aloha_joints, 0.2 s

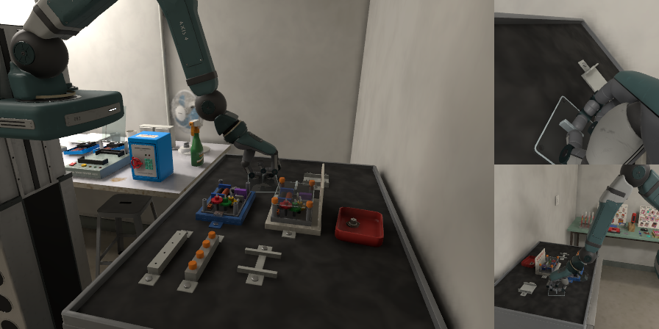R joints -9 45 119 -26 -3, 582 100 0, 9 -1 -100, 98 20 9, 0, tips 18 38 105, 19 53 107, 7 43 71. Torso joints 788. Base. Camera 711 -655 315, -21 92 -33, 97 23 1
[-0.163, 0.779, 2.078, -0.451, -0.049, 0.00, 0.018, 0.038, 0.105, 0.019, 0.053, 0.107, 0.007, 0.043, 0.071, 0.788, 0.000, 0.000, 0.000]

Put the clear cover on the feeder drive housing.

[-0.163, 0.774, 2.080, -0.448, -0.049, 0.00, 0.019, 0.050, 0.099, 0.021, 0.041, 0.100, 0.007, 0.043, 0.068, 0.788, 0.000, 0.000, 0.000]
